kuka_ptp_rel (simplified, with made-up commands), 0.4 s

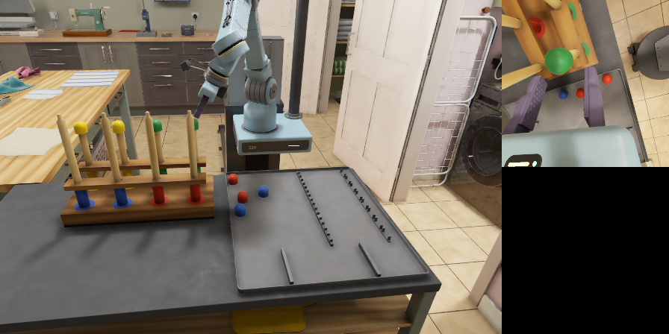R joints 35 21 21 99 -61 76 -99, 497 -246 1140, -7 -46 -88, -99 16 -1, 47. Torso joints 548. Base. Camera 1456 -220 1478, -86 11 -49, 12 99 1

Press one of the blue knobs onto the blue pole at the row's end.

PTP_REL {A1 -6.14, A2 4.19, A3 0.46, A4 3.03, A5 -9.02, A6 -10.12, A7 7.18}
